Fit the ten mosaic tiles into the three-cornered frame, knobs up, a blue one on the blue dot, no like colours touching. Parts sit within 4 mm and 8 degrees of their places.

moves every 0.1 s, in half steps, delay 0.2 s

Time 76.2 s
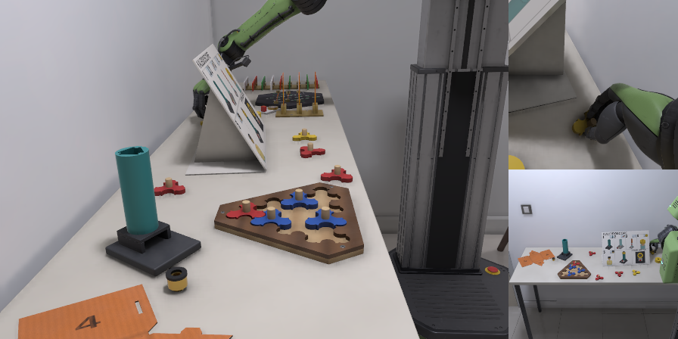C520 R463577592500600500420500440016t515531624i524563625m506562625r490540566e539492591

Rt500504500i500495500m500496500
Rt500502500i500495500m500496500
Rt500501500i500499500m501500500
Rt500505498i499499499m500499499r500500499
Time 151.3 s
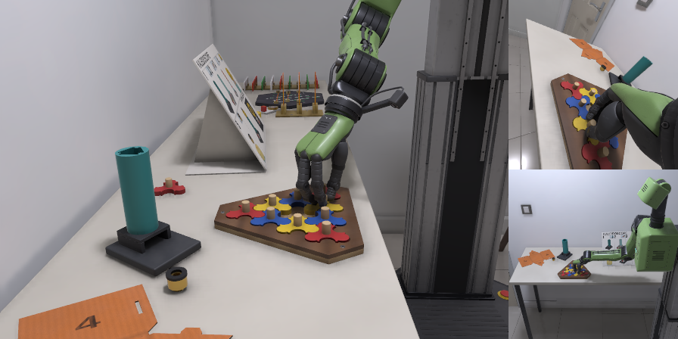C520 R527575423500600496421498438013t514532625i524559626m506561626r489542556e562513512

R498474500500504502500
R490454503502510502500r500500503
R475440508506518504500r500500502
R443440517512530503500
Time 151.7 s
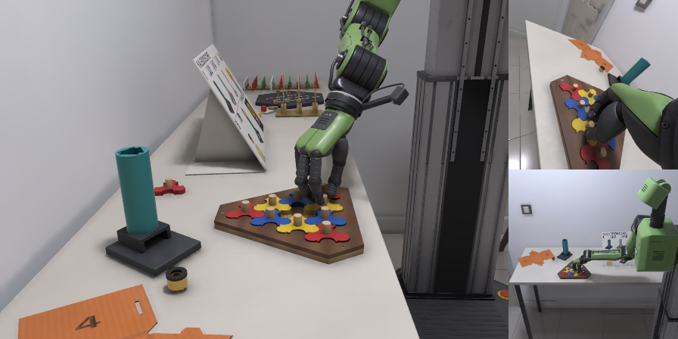C520 R527573423500600496421497439021t515529625i524565626m506565625r490540564e562513513

R412450525516542505500
R392456535518550505500
R387456539516552505500
R383452544514554505500
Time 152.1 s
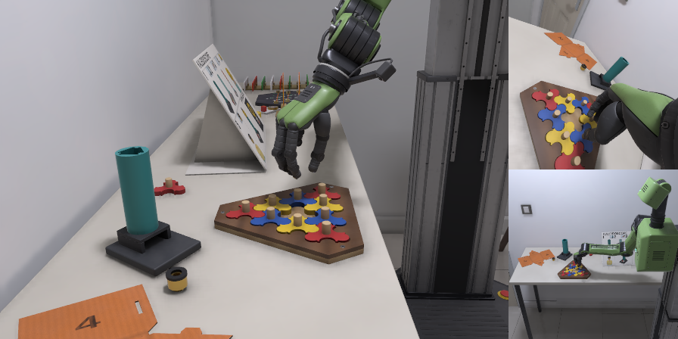C520 R516561427497600504410499456023t515528625i524566626m506566626r490540566e555508509

R383448547510554503500
R386446549506554504500
R386446553502554502500
R388444557498554502500
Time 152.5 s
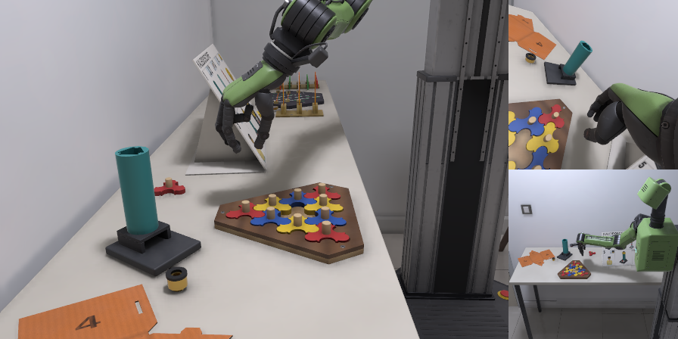C520 R493552436499599515400500493023t515528625i524566626m506566626r490540566e547498499

R392442559492552503500
R400444558486548505500
R414450555484542505500
R439462543486530505500
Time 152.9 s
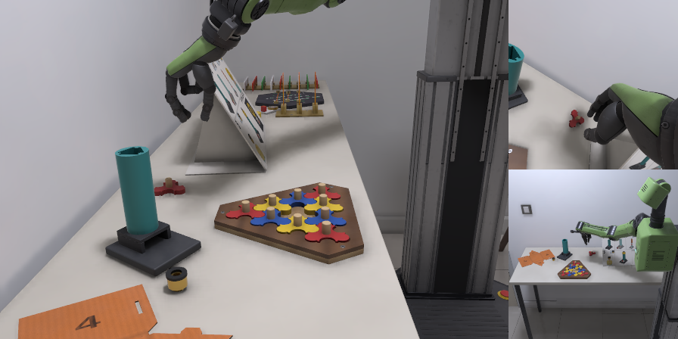C520 R470541447504599513405499532023t515528625i524566626m506566626r490540566e539484491

R464476527490518503500
R485490511
hold
R502500500500500502500
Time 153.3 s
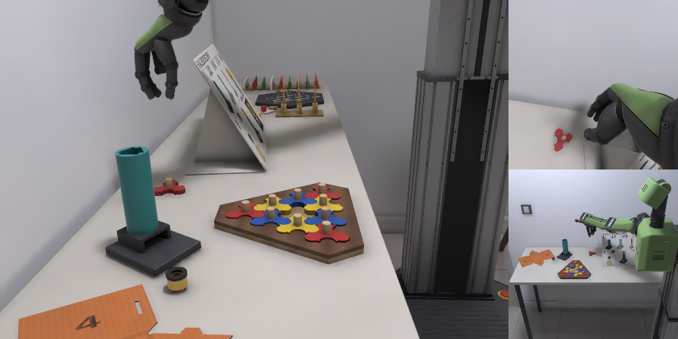C520 R456533455503600502415501553023t515528625i524566626m506566626r490540566e533473488

hold
hold
hold
hold
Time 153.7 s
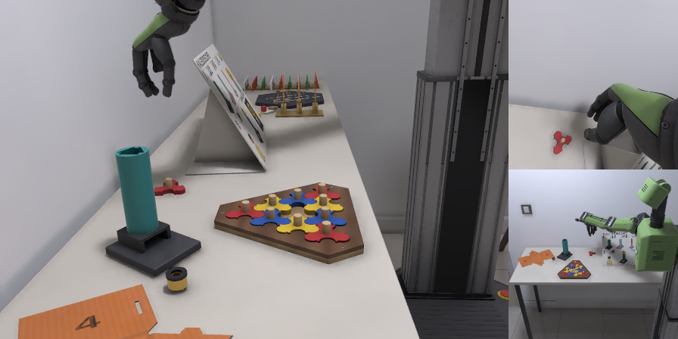C520 R455532456502600502416501554023t515528625i524566626m506566626r490540566e533473488

hold
R502500498
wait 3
R500502500
R500512500e500512500
R502526500e500528500
R500542500e500540500
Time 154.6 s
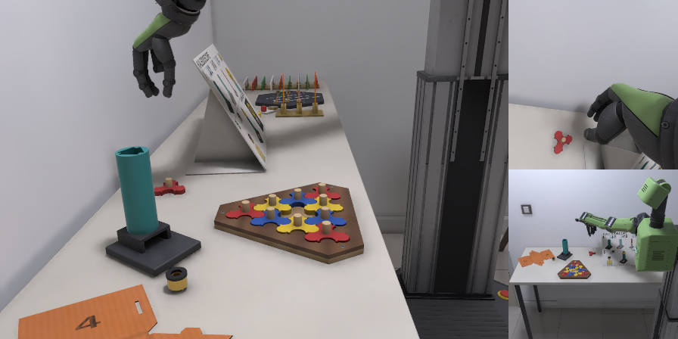C520 R455532456502600502416501554023t515528625i524566626m506566626r490540566e533473488

R500552500e502546498
R500552500e502546498
R500548500e500544500
R500544500e500544500
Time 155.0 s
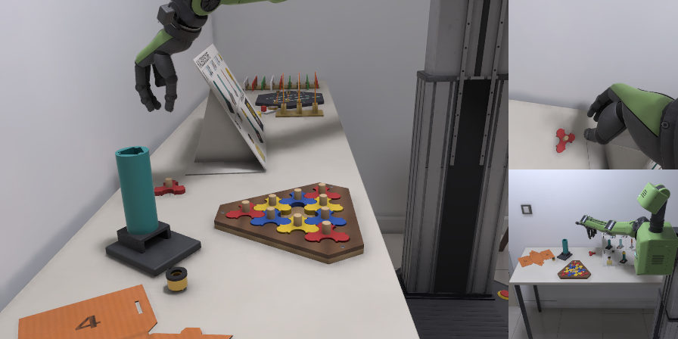C520 R455541456502600502416501553023t515528625i524566626m506566626r490540566e533481488

R500544500e500544500
R500544500e500544500
R500544500e500544500
R500544500e500544500
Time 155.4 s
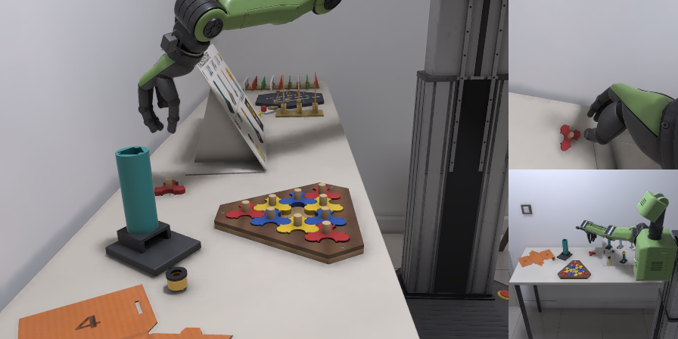C520 R456551456502600501415501553023t515528625i524566626m506566626r490540566e533490488

R500544500e500544500
R500540500e500544500
R500530500e498540500
R500514498e498522500
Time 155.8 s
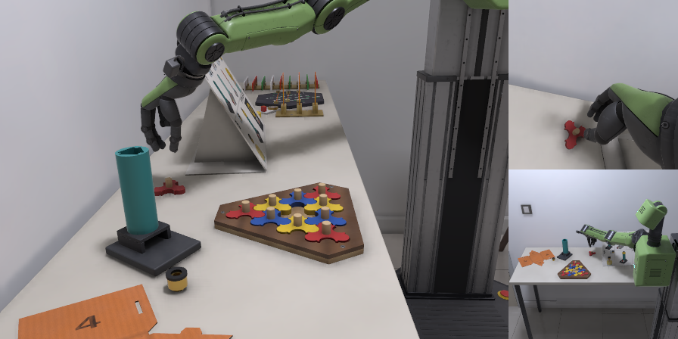C520 R455560456502600502416501553023t515528625i524566626m506566626r490540566e533500488

hold
R502498500
hold
hold
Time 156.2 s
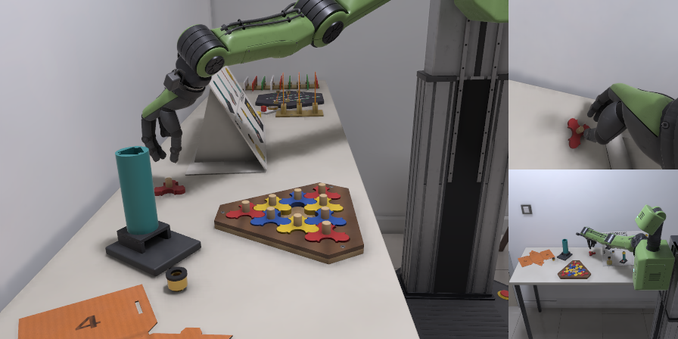C520 R455564455502600502416501554023t515528625i524566626m506566626r490540566e533505488

R500514500500498500500t500503500i500496500m500497500
R500528502498496500500t500504499i500496499m500498499
R500544502498494500500t500509498i499495499m500496499r500500497
R500550502498492500500t500501500i500499500m500499500r500500501
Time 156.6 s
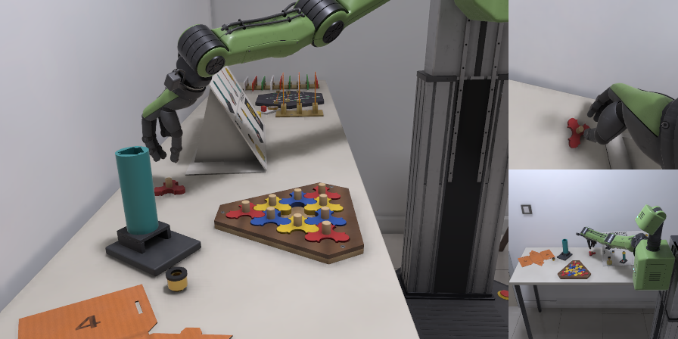C520 R455565456502600502415501553022t515529625i524565626m506565626r490540566e533505488

R502546500498492500500r500500501
R502534500498492500500
R500522500
R500510500498498500500
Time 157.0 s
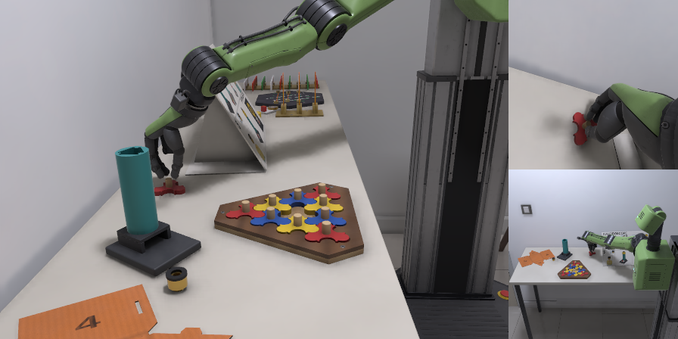C520 R455574456502600500413502549014t515533624i524562626m506563625r490540566e535507487

R500504500
hold
hold
Rt500504500i500495500m500496500
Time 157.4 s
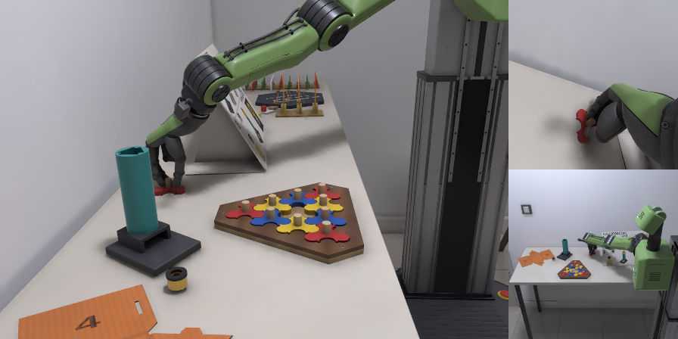C520 R456577456502600499412502547016t515532624i524562626m506563625r490540566e535507486

Rt500505500i500494500m500495500
Rt500505500i500493500m500495500
Rt500505500i500493500m500495500
Rt500500499i500499499m500495500
Rt500503499i499496499m500499499
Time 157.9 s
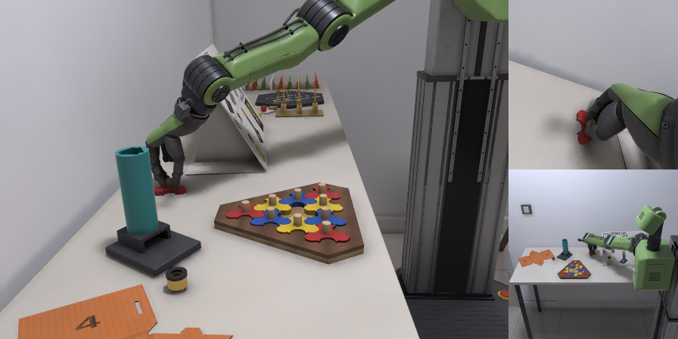C520 R456577456502600499412502547008t515535625i524558626m506559625r490540566e535507486

Rt501508497i499495498m500498498r500500498
Ri499496499m500499499r500500497
Rt501508498
R500494500m500498499r500500497
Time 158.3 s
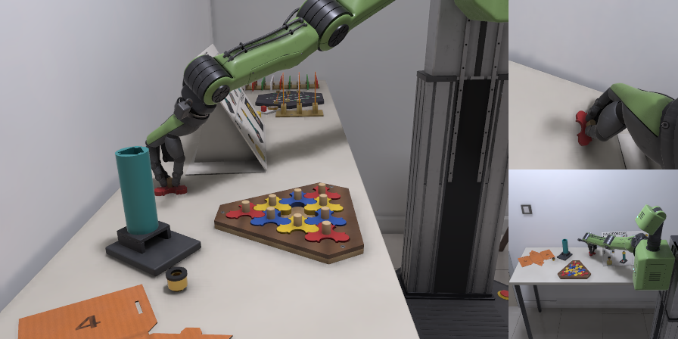C520 R455577456502600499412502547006t515535625i524555626m506557625r490540566e535507486

R500486498502502500500i499496498r500500497
R498474498502504500500
R500464500502508500500i499495498r500501498
R500454500502510500500m499497499r500501498
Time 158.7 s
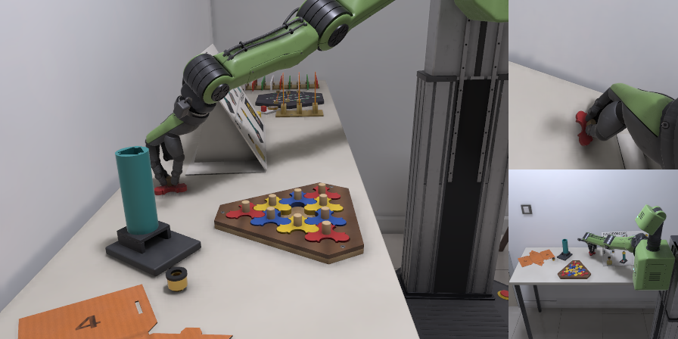C520 R455576456502600499412502547006t515536624i524556626m507557625r490540562e535507487

R502450500504508500500
R502458500504506500500r500501498
R502472502502506500500t502507498
R502488502
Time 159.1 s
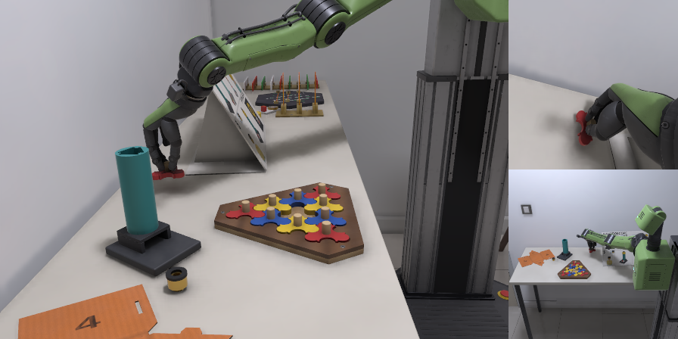C520 R455567456502600501415501552005t515536624i524555626m506557625r490541559e534506488

Rt502508498m500497498
Rt501508498
Rr500501499
B500500502
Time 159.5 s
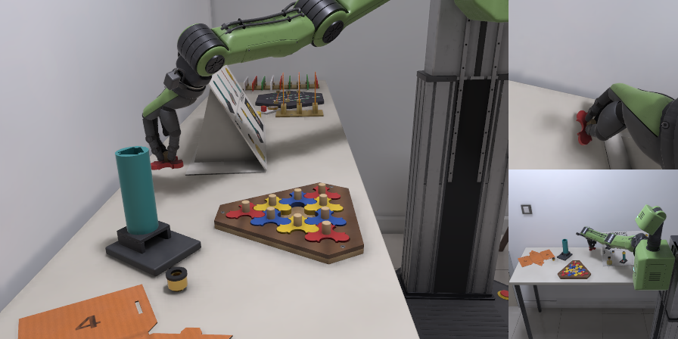C520 R455564456502600502416501554005t515536624i524555626m506557625r490542558e533505488

Rm500496499 B500500512
B500500529
R504498496 B500500546
B500500553
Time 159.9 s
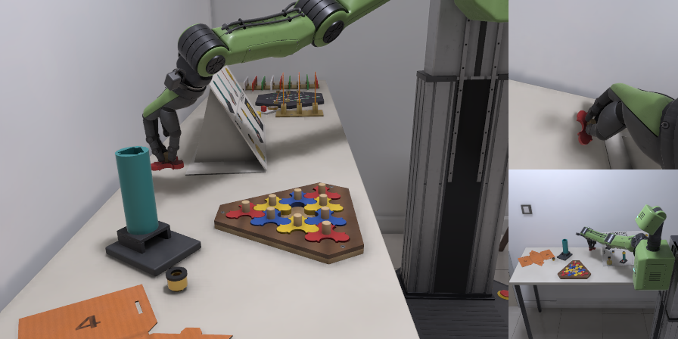C520 R456564454502600502416501554005t515537624i524555626m506557625r490543557e534505487

B500500548
B500500533
hold
R494500504
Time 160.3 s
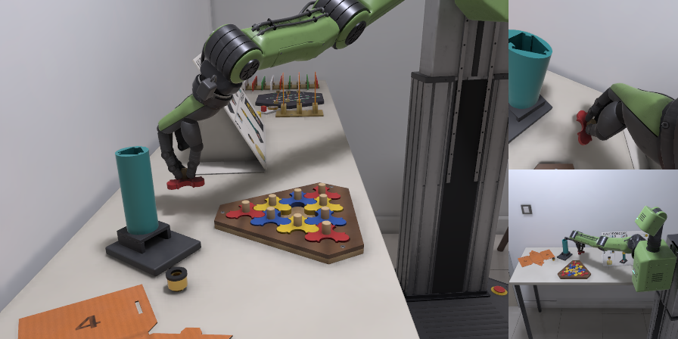C520 R470564428502600502409501541005t515536624i524555626m506557625r490543557e542505472

hold
hold
hold
hold
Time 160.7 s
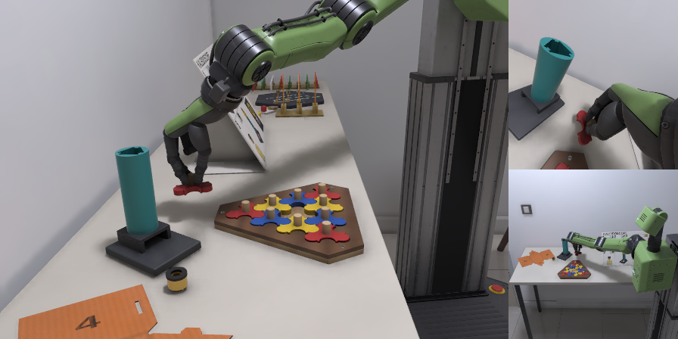C520 R472564425502600502408501539005t515536624i524555626m506557625r490543557e543505470

R512498499502502500500
R528496496504504500500
R553494488506506500500
R579492484508506501500
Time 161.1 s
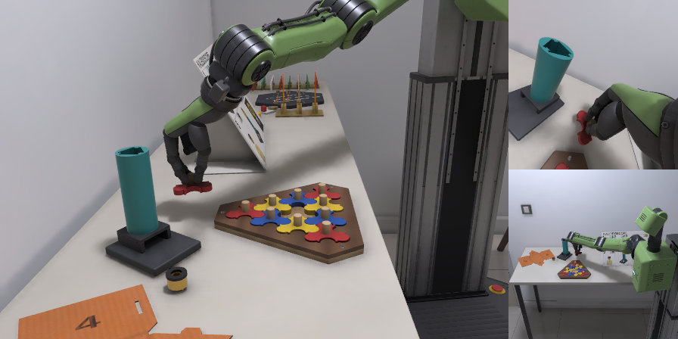C520 R472563425502600503408501540005t515536624i524555626m506557625r490543557e543505470

R603494482506506504500
R621496482500508506500
R629502482495508506500
R627510486488508505500
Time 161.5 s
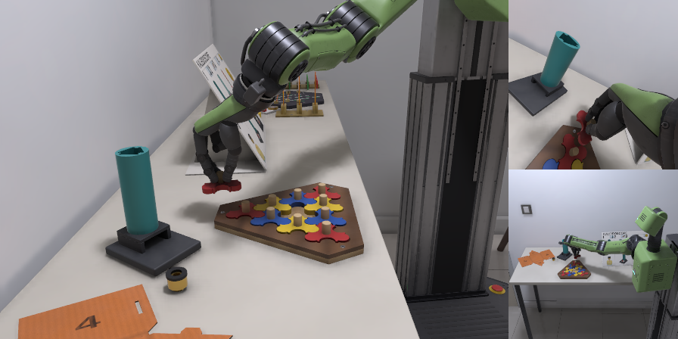C520 R487562421501600507410498544005t515536624i524555626m506557625r490543557e546513473

R600530490488514501500
R566544495490520497500
R534542495494520495500
R512528497498514496500
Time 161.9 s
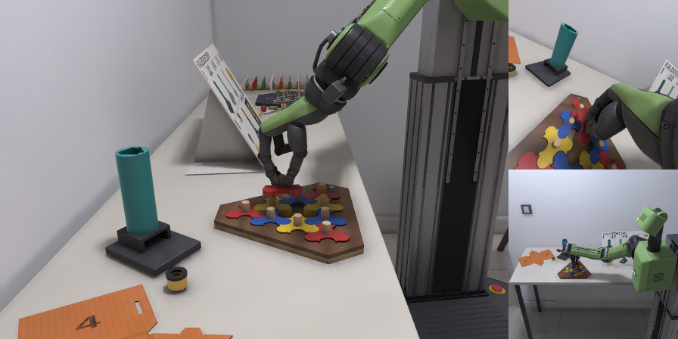C520 R512565418497600500413497550005t515536624i524555626m506557625r490543557e552524478

R502512498
hold
hold
hold
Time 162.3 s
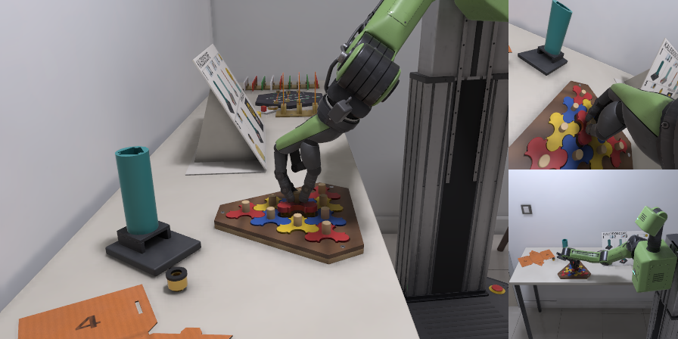C520 R516571418499600498419501559005t515536624i524555626m506557625r490543557e555526476

hold
R500500500
hold
R498500500
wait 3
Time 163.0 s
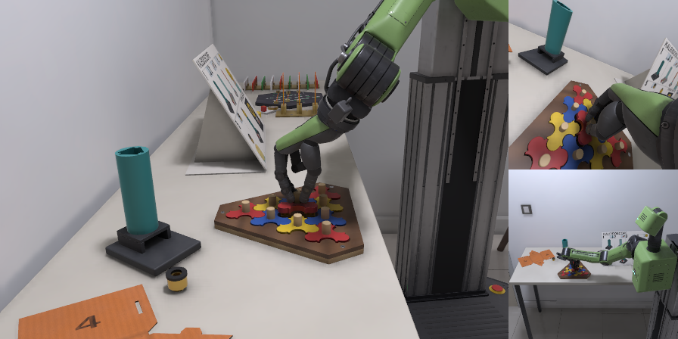C520 R516571418499600498419501558005t515536624i524555626m506557625r490543557e555526476

R500502500
R500504500502502498500
R500510500
R500512500
R500512500
